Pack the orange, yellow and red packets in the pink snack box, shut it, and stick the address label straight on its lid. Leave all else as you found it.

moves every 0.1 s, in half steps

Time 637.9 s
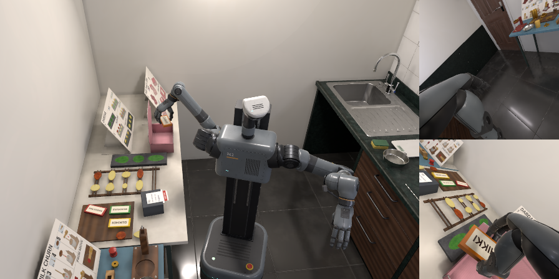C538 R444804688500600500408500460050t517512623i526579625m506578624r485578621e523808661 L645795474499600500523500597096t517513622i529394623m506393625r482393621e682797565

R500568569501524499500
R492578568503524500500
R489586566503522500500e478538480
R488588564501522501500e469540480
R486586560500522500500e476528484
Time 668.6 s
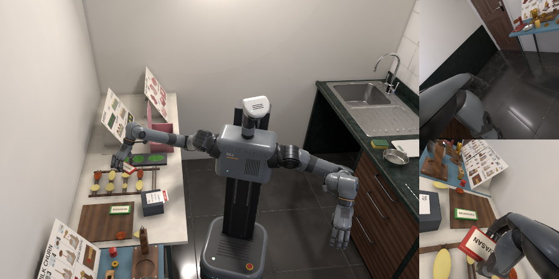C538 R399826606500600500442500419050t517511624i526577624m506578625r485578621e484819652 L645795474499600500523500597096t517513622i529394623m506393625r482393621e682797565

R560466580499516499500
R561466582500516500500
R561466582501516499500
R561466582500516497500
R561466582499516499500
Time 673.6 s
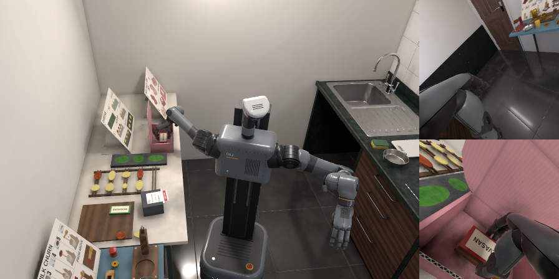C538 R434855712500600500400500490055t517508624i527580625m506580625r484581621e513825651 L645795474499600500523500597096t517513622i529394623m506393625r482393621e682797565

Rt500498500
Rt501500500
Rt500502500
hold
hold
R500480500t500494500i501506500m500506500r499506500 L477498493499502499500t500495501i499505501m500506500r501506500
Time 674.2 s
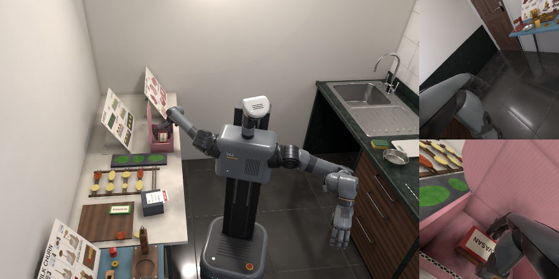C538 R434855712500600500400500490063t517507624i527586625m506587625r484587621e513825651 L645795473499600500523500597096t517513622i529394624m506393625r482393621e682797565

R501460499t500489500i501512500m500511500r499511500 L452496484497506500500t500489502i499511501m500511500r501511500
R503436497t500489500i501511500m500511500r499511500 L425496476496508502500t500489501i499511501m500512500r501512500
R504422493e498484514 L405496468493510502500t500488500i499512500m500512500r501512500
R509418481499496501500e501486511 L396494466492512500500t500489500i499512500m500512500r501512500
R514424464499492501500e510492507 L395494467492512500500t500488500i499511500m500512500r501512500
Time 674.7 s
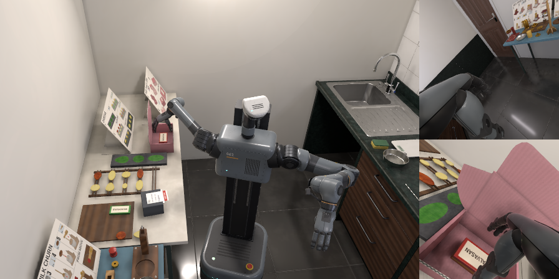C538 R436836709499600500401499488087t516495624i528599625m506599625r483599621e514821653 L621793465500600495532505595065t517495624i527414625m506413625r484413621e682787555

R520430445499486501500 L395494467493512502500t500486500i499511500m500512500r501512500
R523434432497484500500 L396494469493510502500t500488500i499511500m500512500r501512500
R522444434497484500500 L408496474493510502500t500497500i500502500m500501500r500505500e483414456
R517454440496484502500 L424496477492508503500t501485498i499509499m500504499r500504500e479460454
R512458438496484502500 L425494479493508505500t500499500i500503500m500503500r500502500e474526433
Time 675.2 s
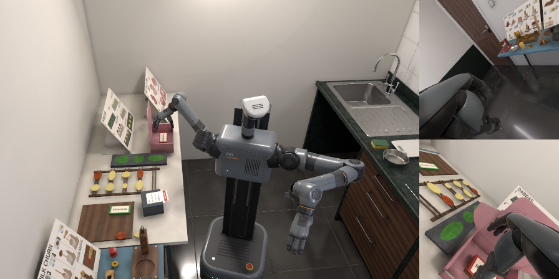C538 R441822694498600499403498476087t516495624i528599625m506599625r483599621e519822652 L598792458499599490540510591041t517481623i526424625m506422624r485425621e679766541

R507456429497484503500 L411494474493510505500i500501500m500502500e457560407
R497454419497482503500 L398496470493510502500t500488497i499508498m500505499
R481462416496480502500 L392498470493512502500t499500500i500500499m500502500
R467466417496480502500 L389494473492512500500i500499500
R455476419496480502500 L392494476492510500500
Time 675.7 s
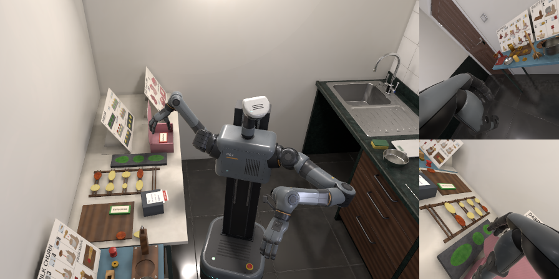C538 R438810670496600497409495458087t516495624i528599625m506599625r483599621e517822652 L568791450497599484550516585033t516478623i526428624m506427624r485426621e662779516

R446480419497480503500e455504502 L401494476492510503500t500503501
R439482418499482501500e446504503 L422496479493510502500
R436484419499482501500 L447498484496506502500
R435486420497482503500 L476500494
R433484419497482503500e456482517
